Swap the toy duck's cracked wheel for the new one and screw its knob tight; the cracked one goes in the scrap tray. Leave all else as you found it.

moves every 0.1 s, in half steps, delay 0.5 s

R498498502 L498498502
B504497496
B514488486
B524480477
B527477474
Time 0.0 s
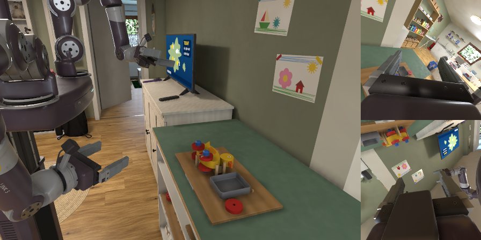C521 R454577384549507587415483550094e433509312 L489521471584506447454458422094e422452494

B523480478
B512490488
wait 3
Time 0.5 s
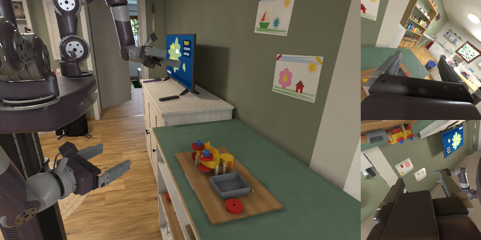C521 R460577375555507583418483555094e436509303 L501521459581506442449458425094e435452486

hold
hold
hold
hold
hold
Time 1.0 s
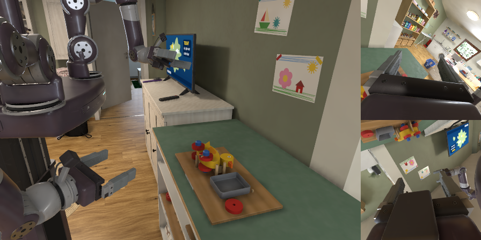C521 R461576372556507582419483557094e435509300 L503521456580506440448458426094e439452483

hold
hold
R500508500e500508500 L500508500e500508498
R502524500e500524500 L502524500e500524500
R500538500e500538500 L500538500e502538500
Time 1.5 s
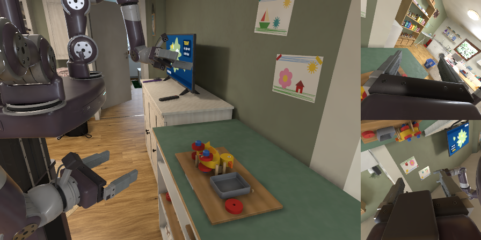C521 R463577371556507582419483556094e436509300 L505521454580507440448458426094e440452483

R498546502e500548500 L498546502e504546501
R498550502e500552500 L498552502e507550503
R498546502e500548500 L498548502e504548501
R498542502e500544500 L498542502e500544500
R498534502e500536500 L498532502e493536497
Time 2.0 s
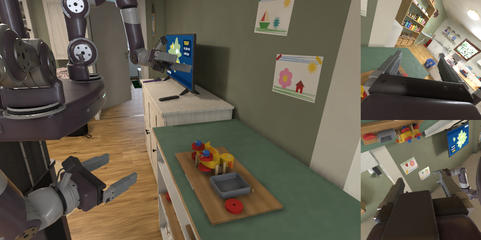C521 R463582370556507582419483556094e436514300 L505527454580507440448458426094e440457483

R498520502e500520500 L498518502e489524496
hold
hold
hold
L498502502
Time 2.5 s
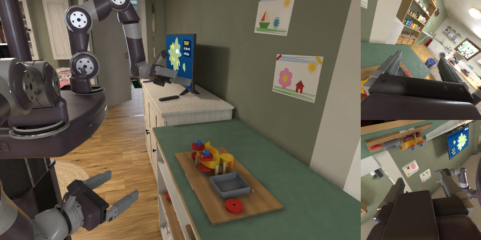C521 R463595371556507582419483557094e436527300 L505540454580507440448458426094e441470483

hold
hold
hold
hold
hold
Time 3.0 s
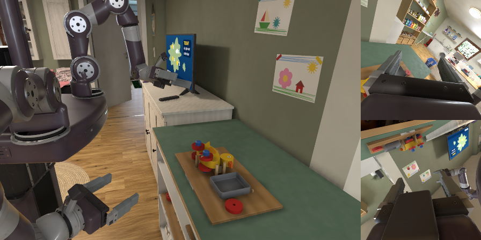C521 R463595371556507582419483557094e436528300 L505540454580507440448458426094e440471483

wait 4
R504498501493498497486 L503504503502498502462
R509498502485498497500e511490502 L507510503507496505500e454514480
R513498503476496495500 L509514504508496506500
R515496503470494493500 L507512503510496506500
R521496501467494491500 L512518506512494508500
R523496503465494492500 L516524507514492509500
R523496501465494490500 L518524508515492511500
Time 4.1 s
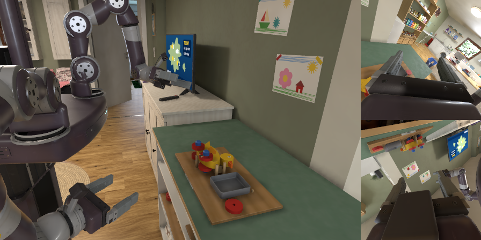C521 R464596371556512582419488557080e438526300 L506542454581510442450459424056e436472481

R522496499465494490500 L518524506515492513500
R520498499467492489500 L515524505515492513500
R520500499467492489500 L515524505515492511500
R522502499467490491500 L516526507515490511500
R523502501465488492500 L516526507515490513500
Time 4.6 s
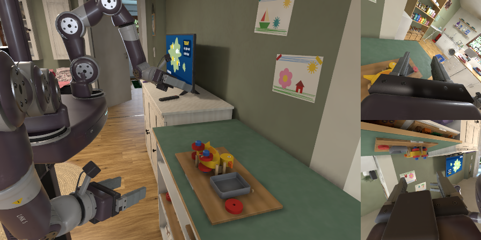C521 R470595371553534578415513551080e447511306 L511547455582523449458465416056e434472478

R524502499465488492500 L514526507516490515500
R524502499467488491500 L514524507513490513500
R524502499467488489500 L513524505513492513500
R522502499467488489500 L513526505513490513500
R522502499467486491500 L513526505511490514500
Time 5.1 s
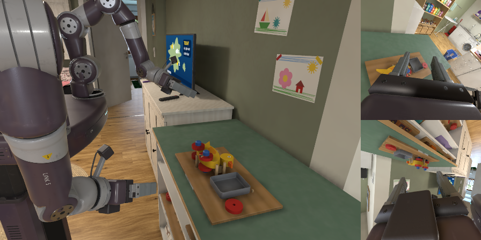C521 R476595370550551570413534537080e456499317 L515554455583538459468472410056e436471475

R524502499468486493500 L513524503512490516500
R526502498468484493500 L511524504512490516500
R526502498468484493500 L511526504512490516500
R526500498468484493500 L511526504510492516500
R526500498468482493500 L509524502510492516500
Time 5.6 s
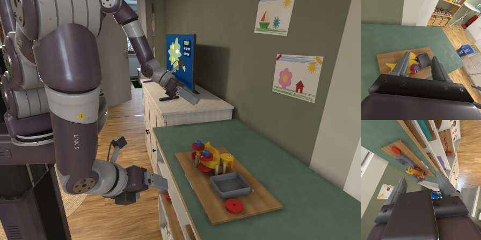C521 R484596370547567557414550513080e463490329 L520562456580553471479480404056e438472472

R527500500468482493500 L509524502510490516500
R527500500470482493500 L508524498508490517500
R521500501476486495500 L504520499505494513500
R517498502483490498500 L502514498502496510500
R513498501485490497500e504494516 L502510491500498508500e479534499
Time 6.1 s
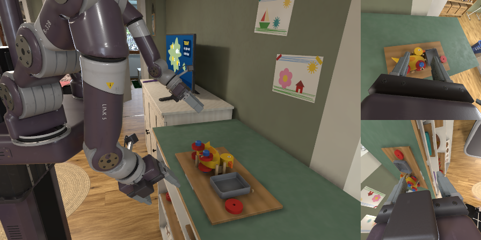C521 R493598369544580540419555480080e468483343 L524570457571568486491488401056e442474468

R513498501483490498500e502498510 L503512497502496510500e449568501
R519500504479486497500e503498514 L501516504507492511500e467560499
R526500506472482496500 L500520502507492515500
R532500507469480497500 L506524499506492519500
R537498508471478498500 L509526494504494519500e546500485
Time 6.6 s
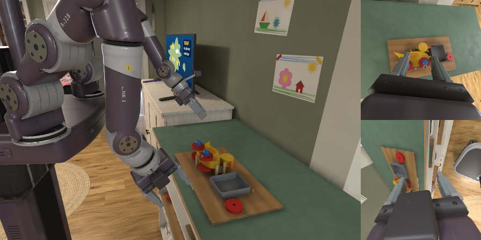C521 R498598369543585530424552461080e470480352 L526575455564576491497491401056e443479466

R535498510471476498500 L506524492502494518500
R533498511471476498500 L502522491502494518500
R532498513473476500500 L498522490503494520500
R534498515473474500500 L498522490501494520500
R537498518476472501500 L499522488500496518500
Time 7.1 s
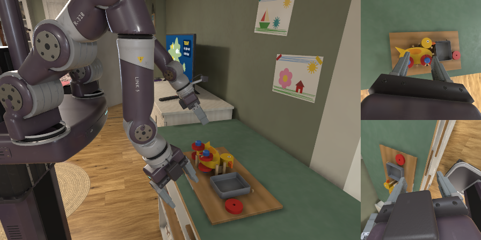C521 R507598370541590514436540434080e472478363 L528582454550586500505497400056e446487464

R538498524478472501500 L501522487500496518500
R537498526478470503500e500512535 L501522487499496521500
R535498529481468504500e503514532 L499520486499498521500
R535496535484468504500e508512525 L497518486498498519500
R535498537487466505500e513512520 L496518484498498519500
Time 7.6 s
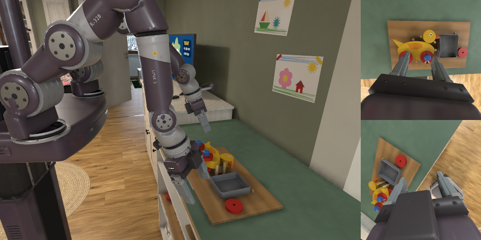C521 R516598374539592502453522415080e475479373 L529588452535594503510499401056e456490461

R534500539489466507500e512516518 L494520485496498519500
R535498545491462506500e509514521 L497518486496500517500
R535500556494456508500e512520526 L497514488497500515500
R536500566496450511500 L496510491499500513500
R532500567500452510500 L496506493498500509500
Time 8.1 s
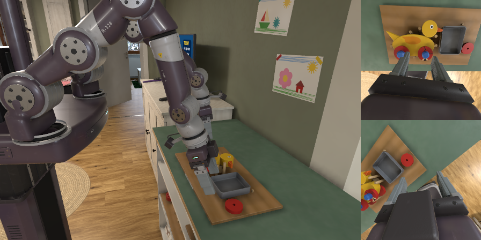C521 R526599382535593497479505402080e476482381 L529595448516599503513501401056e464497458

R522500559504460509500e471552507 L497506495497500507500
R508498525505482505500e461546492 L498504498499500504500
Re461540484
Re467532483
Re470536484 L498498498
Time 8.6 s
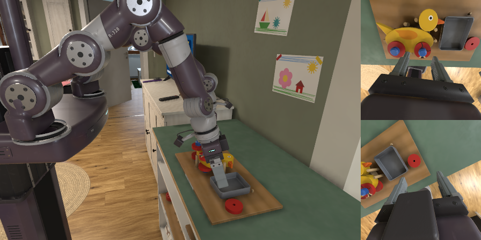C521 R533599391530595499507497400080e479485386 L528598444502600500513500401056e470502457

Re468536485
Re468534485
Re468534485
Re468534485
Re468534485
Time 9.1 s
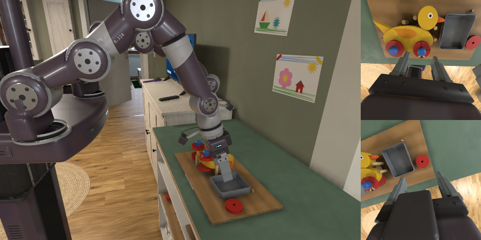C521 R534599394530595501513496401080e478486387 L528599444500600500513500401056e471504456

Re468534485
Re468534485
Re468534485
Re468534485
Re468534485
Re468534485
Re468534485 L496498501
Re468534485 L496496501
Re468534485
Re468534485
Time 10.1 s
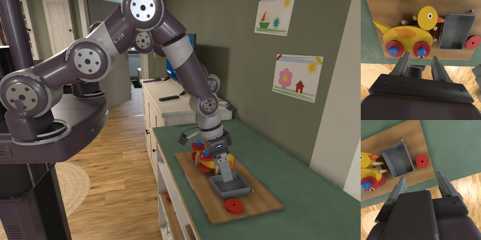C521 R535599394530595501513496401080e478487387 L528599444500600500513500401056e471504456

Re468534485
Re468534485
Re468534485
Re468534485
Re468534485
Re504506491
Re512500489
R498498498500500498500e506500501 L498508500500500500487
L498526498e509518496
L496536499e514520497
L498538498
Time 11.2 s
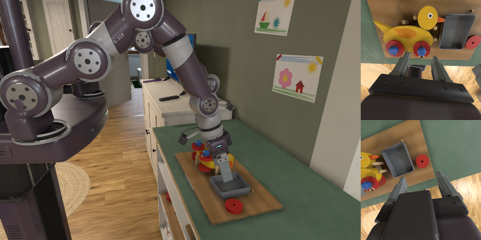C521 R535598394530595501514497401080e479486387 L528598444500600500513500401056e471503456

L498542500
L498534500
L498522500
L496510501
hold
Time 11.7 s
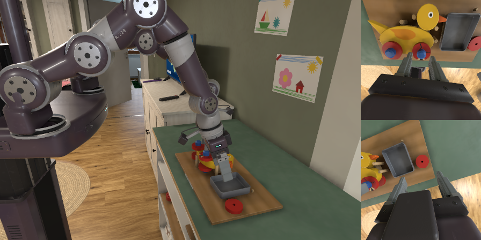C521 R535599394531595501513496401080e480485387 L528606444499600500513500401043e474507456

hold
L498498500500500498460
L498498500500500500460
L498498500500500500460
L500498500500500500490
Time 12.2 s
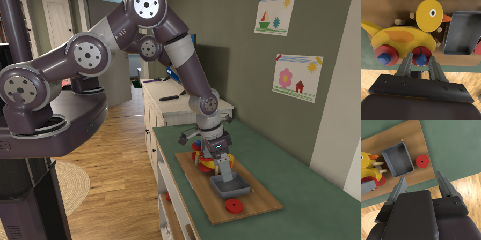C521 R535599394531595501513496401080e480485387 L528612444500600500513500401043e475511455

L498498500500500500490
L498498500500500500490
hold
hold
hold
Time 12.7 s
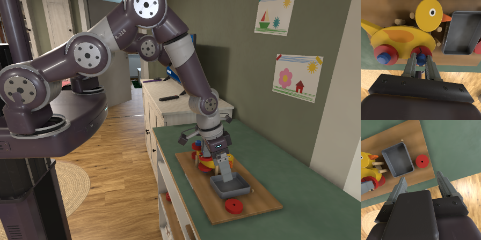C521 R535599394531595501513496401080e480485387 L528612444500600500513500401025e475511455

hold
L498498500500454500500
L498498500502410500500
L498498500502394500500
L496498501502392500500
L496498501502392500500
L496498501502394500500
L496498501502394500500
L498498500502394500500
L498498502502394500500
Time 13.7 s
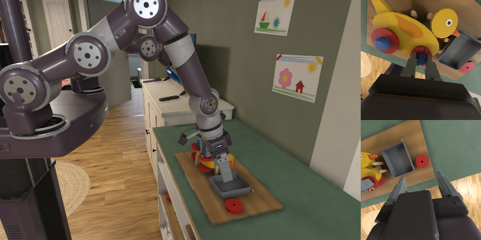C521 R535599394531595501513496401080e480485387 L528612443500600500577500436025e475511455

L498498502500394500500
L496498501500396500500
L496498501502394500500
L498498500502394500500
L498498500500394500500
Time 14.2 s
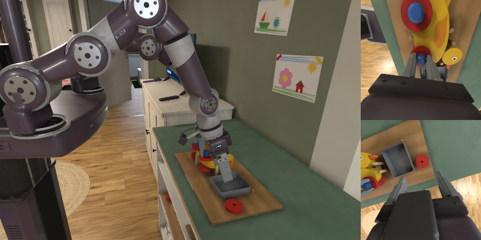C521 R535599394531595501513496401080e480485387 L528612443500600500597500523025e475510455

L498498500500394500500
L498498500502394500500e498508500
L496498501502392500500
L498498500502394500500
L498498500502396500500
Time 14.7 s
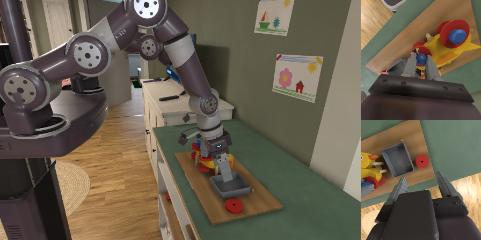C521 R535599394531595501513496401080e480485387 L528612443500600500533500594025e476510455

L498498500502394500500
L498498500502394500500
R498500500 L498498500502394500500
L498498498502394500500
L498498498500394500500
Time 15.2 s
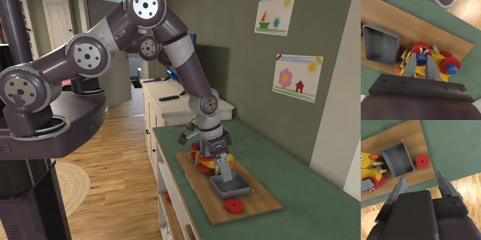C521 R535599394531595501513496401080e480485387 L528612444500600500429500571025e475510455

L498498500500394500500
L498498500502396500500
L498498500502402500500
L498498500500416500500
L498498502500444500500
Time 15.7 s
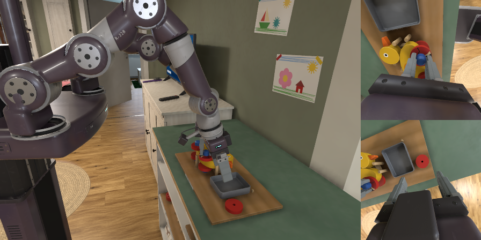C521 R535599394531595501513496401080e480486387 L528612443500600500403500477025e475510455

L498498502502472500512
hold
L498498500500498500500
hold
L496498501500508500500
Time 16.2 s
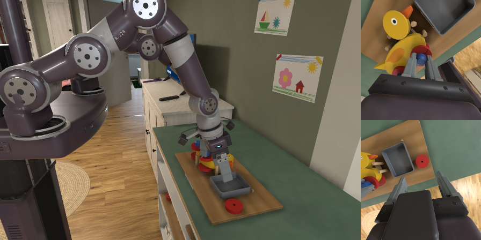C521 R535599394531595501513496401080e480486387 L528612443500600500450499414025e476510455

L496498501500546500500
L498498500500586500500
L498498500498604500500e500506500
L498498500498608500500
L498496500498608500500
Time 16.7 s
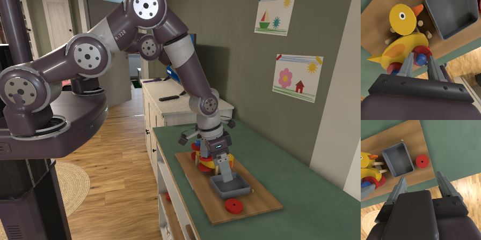C521 R535599394531595501513496401080e480486387 L528612444500600500452500412037e476510455

L498498500498606500500
L498498500500608500500
L498498500500608500500
L498498500498608500500
L498498500498608500500
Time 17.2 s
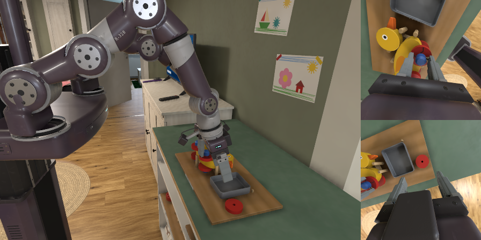C521 R535599394531595501513496401080e480486387 L528612444500600500403500477037e475510455

L498498500500608500500
L496498501500608500500e500508500
L496498501498606502500
L498498500498606500500
L498498500500608500500
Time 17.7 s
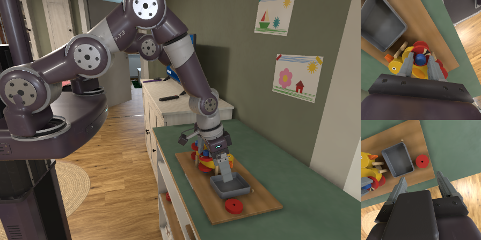C521 R535599394531595501513496401080e480486387 L528612444500600500437500578037e476510455

L498498500500608500500
L498498500500608500500
L498498500500606500500
L498498500498606500500
L496500501498608500500
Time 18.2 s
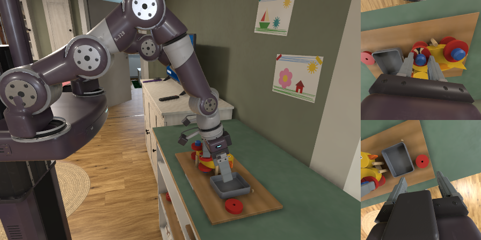C521 R535599394531595501513496401080e479486387 L528612444500600500534500594037e475510455

L496498501500606500500
L498498500500606500500
L498498500500608500500
L498498500500608500500
Re504502499 L498498500498608500500e496508501
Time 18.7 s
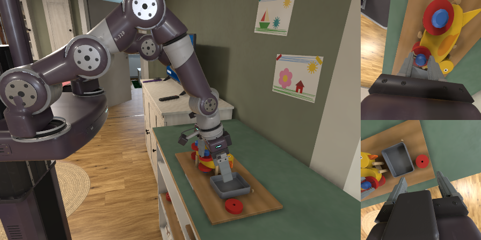C521 R535599394531595501513496401080e479486387 L528612444500600500596500529037e476510455

L498498500498608500500
L498498500498606500500
L496498501500598500500
L498498500500562500500
hold
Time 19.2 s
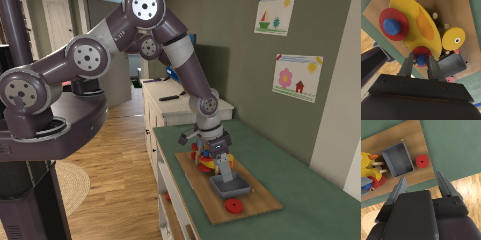C521 R535599394531595501513496401080e479486387 L528612443500600500574500433037e475510455

hold
L496498501500500498462
hold
L498498500
hold
